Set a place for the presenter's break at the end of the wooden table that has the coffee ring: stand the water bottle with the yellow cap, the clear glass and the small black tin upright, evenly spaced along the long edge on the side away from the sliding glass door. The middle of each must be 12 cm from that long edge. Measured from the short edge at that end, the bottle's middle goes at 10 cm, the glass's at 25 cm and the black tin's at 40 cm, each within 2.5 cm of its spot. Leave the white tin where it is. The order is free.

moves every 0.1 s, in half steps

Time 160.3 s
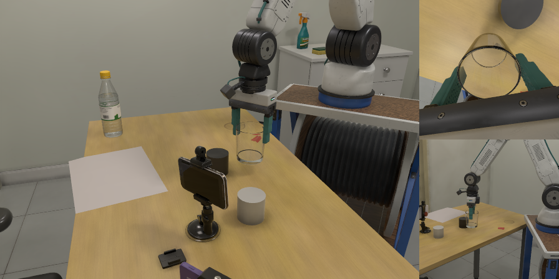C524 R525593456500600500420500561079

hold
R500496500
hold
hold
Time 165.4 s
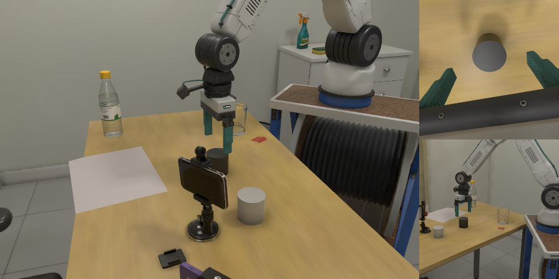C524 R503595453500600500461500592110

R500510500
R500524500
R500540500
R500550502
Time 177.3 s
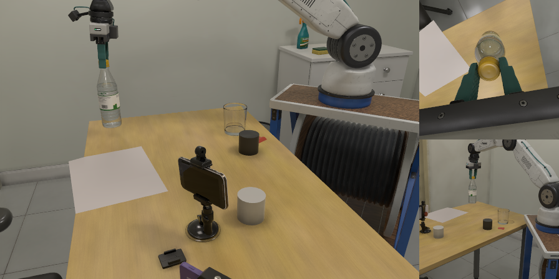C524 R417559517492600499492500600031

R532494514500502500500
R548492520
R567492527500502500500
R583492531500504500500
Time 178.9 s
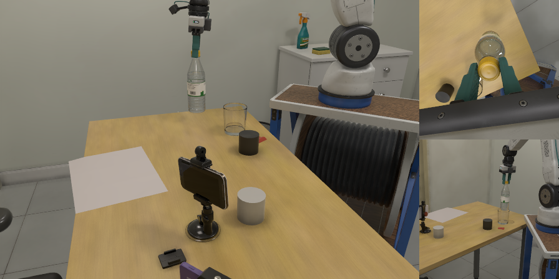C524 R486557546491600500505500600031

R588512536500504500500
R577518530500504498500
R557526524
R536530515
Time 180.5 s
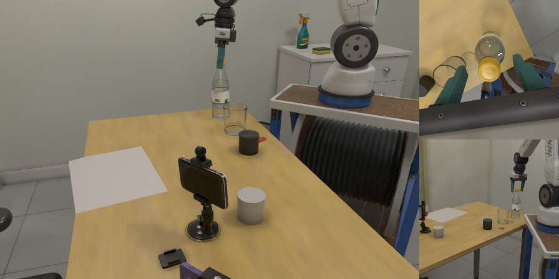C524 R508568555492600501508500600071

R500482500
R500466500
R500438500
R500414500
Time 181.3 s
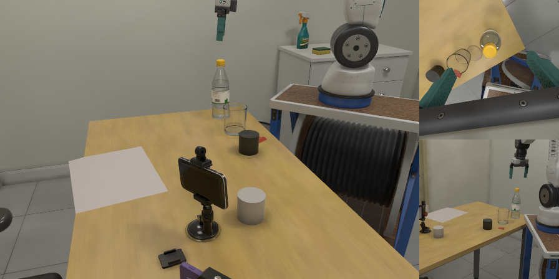C524 R508542555492600501508500600110

R500482500
R500496500
hold
hold
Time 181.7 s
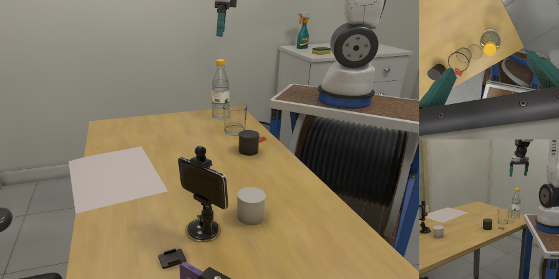C524 R508540555492600501508500600110

hold
hold
hold
hold
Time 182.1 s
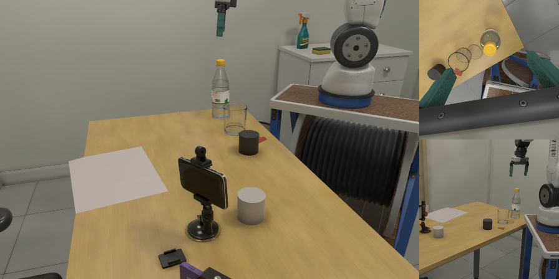C524 R508540555492600501508500600110

hold
hold
hold
hold
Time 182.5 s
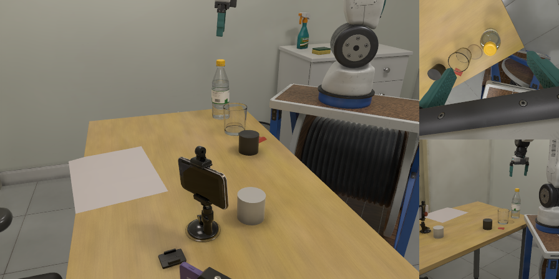C524 R508540555492600501508500600110

done
